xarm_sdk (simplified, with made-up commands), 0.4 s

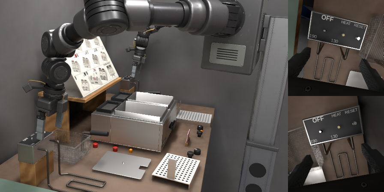R 670 -440 965, 13 2 -99, 14 -99 0, 98. L 532 509 965, 14 2 -99, 15 -99 0, 98. Base. Camera -103 1235 1378, 37 -88 -29, -91 -41 6
right.set_servo_cartesian([669.7, -440.0, 965.2, -179.8, -7.8, 8.1])
right.set_gripper_position(758)
left.set_servo_cartesian([532.5, 508.7, 965.4, -180.0, -7.9, 8.4])
left.set_gripper_position(754)
base.move(0.0, 0.0, 0.0)

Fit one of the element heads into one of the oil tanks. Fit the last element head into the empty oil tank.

right.set_servo_cartesian([670.8, -444.2, 955.0, -180.0, -8.4, 8.6])
left.set_servo_cartesian([531.5, 514.6, 954.1, -180.1, -8.4, 8.4])
base.move(0.2, 0.0, 0.0)
